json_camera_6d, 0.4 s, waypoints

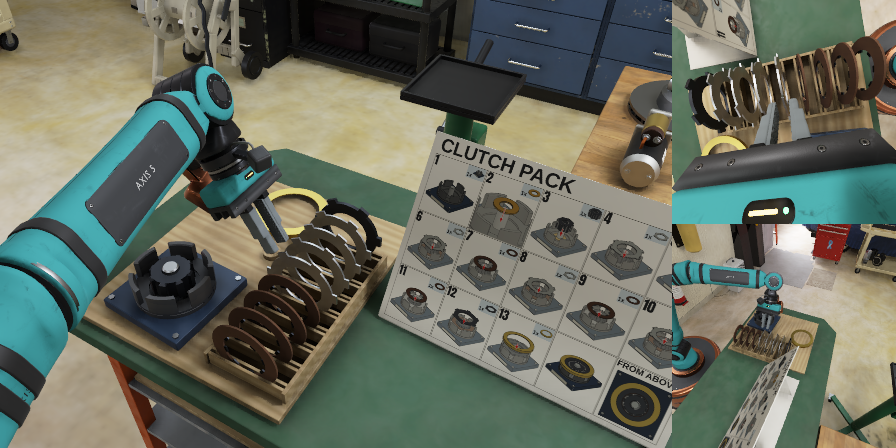R -90 23 868, 44 82 38, -50 57 -65, 16. Base. Camera 1629, -1 -76 -65
{"arm": {"position": [-0.090, 0.023, 0.868], "rotation": [0.749, -0.095, -0.656, -0.500, 0.569, -0.653], "gripper": 0.016}, "base": [0.000, 0.000, 0.000]}

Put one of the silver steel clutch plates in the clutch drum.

{"arm": {"position": [-0.077, 0.046, 0.879], "rotation": [0.745, -0.100, -0.659, -0.502, 0.568, -0.653], "gripper": 0.016}, "base": [0.000, 0.000, 0.000]}
